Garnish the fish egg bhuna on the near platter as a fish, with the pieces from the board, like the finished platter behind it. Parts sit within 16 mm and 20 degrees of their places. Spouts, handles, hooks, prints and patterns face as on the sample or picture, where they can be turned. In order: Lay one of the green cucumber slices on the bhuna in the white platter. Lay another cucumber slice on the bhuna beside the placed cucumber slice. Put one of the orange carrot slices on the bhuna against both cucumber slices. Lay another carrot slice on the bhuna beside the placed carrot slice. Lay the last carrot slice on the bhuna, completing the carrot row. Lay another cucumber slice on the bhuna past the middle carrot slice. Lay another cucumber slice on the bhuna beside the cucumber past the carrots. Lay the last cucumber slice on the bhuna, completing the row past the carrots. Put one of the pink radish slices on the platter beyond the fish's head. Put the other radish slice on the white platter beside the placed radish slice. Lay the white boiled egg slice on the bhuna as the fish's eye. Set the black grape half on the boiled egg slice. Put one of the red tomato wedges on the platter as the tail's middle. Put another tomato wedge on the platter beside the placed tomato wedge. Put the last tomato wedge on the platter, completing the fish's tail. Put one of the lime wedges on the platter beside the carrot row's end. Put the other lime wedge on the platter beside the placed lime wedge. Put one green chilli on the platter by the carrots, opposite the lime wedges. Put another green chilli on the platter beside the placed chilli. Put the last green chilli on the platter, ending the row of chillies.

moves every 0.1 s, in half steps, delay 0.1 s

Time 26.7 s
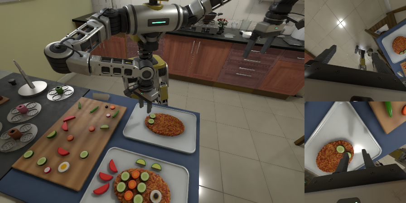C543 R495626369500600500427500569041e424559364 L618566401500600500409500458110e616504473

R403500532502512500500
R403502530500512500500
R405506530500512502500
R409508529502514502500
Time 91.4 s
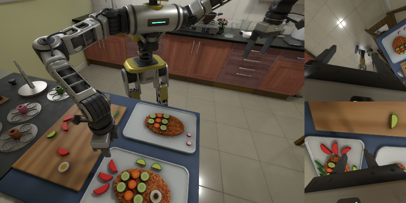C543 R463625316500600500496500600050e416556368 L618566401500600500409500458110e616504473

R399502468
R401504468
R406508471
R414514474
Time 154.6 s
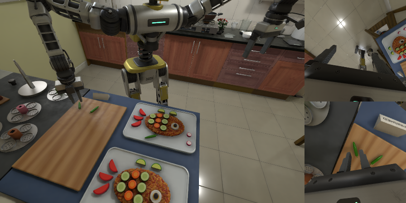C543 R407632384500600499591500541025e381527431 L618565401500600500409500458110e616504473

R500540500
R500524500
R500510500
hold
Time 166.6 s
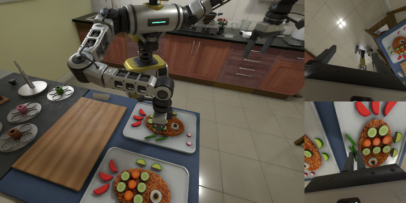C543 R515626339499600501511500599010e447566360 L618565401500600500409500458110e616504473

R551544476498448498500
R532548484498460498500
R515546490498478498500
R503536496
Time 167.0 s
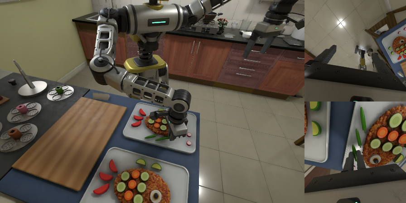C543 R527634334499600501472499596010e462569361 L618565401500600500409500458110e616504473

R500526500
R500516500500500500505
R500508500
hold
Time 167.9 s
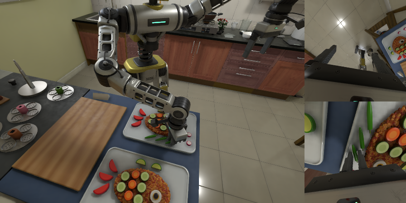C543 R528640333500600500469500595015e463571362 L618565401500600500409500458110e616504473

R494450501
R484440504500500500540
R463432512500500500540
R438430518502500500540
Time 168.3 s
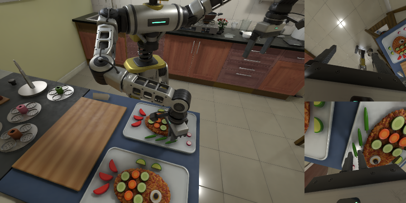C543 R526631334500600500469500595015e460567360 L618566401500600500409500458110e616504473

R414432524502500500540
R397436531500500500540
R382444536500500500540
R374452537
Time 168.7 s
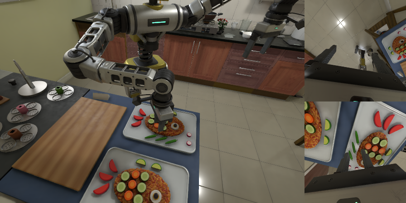C543 R509616339501600499469501595051e440561360 L618566401500600500409500458110e616504473

R370462540502500502500
R372468540
R380474537
R393480531
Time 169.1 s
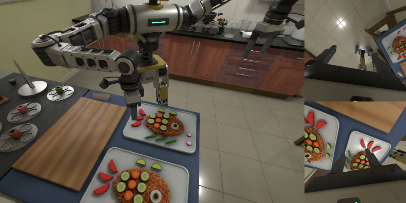C543 R482607347500600499469501595060e413555370 L618566401500600500409500458110e616504473

R413486527
R430488521
R449492514
R469498510
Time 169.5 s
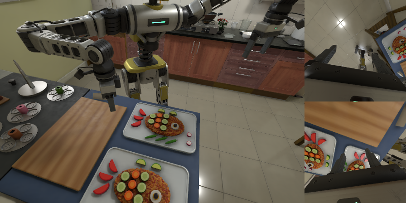C543 R462603353500600500469501595060e397550384 L618565401500600500409500458110e616504473

R484500504
hold
R500500500
hold
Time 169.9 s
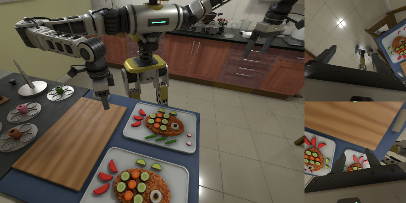C543 R458602354500600500469500595060e394549387 L618565401500600500409500458110e616504473

hold
hold
hold
hold
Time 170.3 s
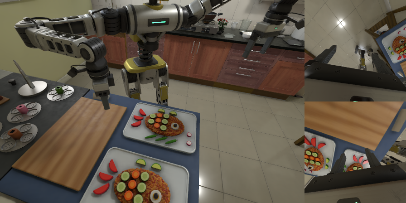C543 R458603354500600500469500595060e394549387 L618565401500600500409500458110e616504473

hold
hold
hold
hold
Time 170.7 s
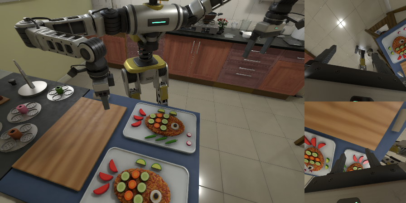C543 R458603354500600500469500595060e394549387 L618565401500600500409500458110e616504473

done
